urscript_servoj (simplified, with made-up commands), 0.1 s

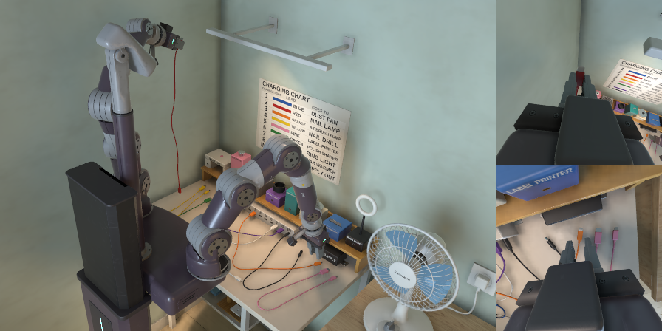R joints 16 32 17 109 27 6 -37, 470 -297 63, 28 -3 -96, -9 -100 1, 22. L joints 28 -10 -21 94 12 53 -19, 379 317 675, 87 28 -42, 25 -96 -11, 15. Torso joints 661. Base. Camera -642 -956 1154, 64 57 -51, 69 -73 4
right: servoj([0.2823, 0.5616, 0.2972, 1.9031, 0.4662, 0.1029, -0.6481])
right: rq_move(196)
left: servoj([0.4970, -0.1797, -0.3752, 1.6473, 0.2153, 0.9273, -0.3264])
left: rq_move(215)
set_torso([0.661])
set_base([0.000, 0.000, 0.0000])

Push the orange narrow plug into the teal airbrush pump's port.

right: servoj([0.2869, 0.5485, 0.3302, 1.8887, 0.4972, 0.0918, -0.6817])
left: servoj([0.4964, -0.1798, -0.3751, 1.6476, 0.2139, 0.9265, -0.3253])
left: rq_move(255)
set_base([0.000, 0.000, -0.0001])
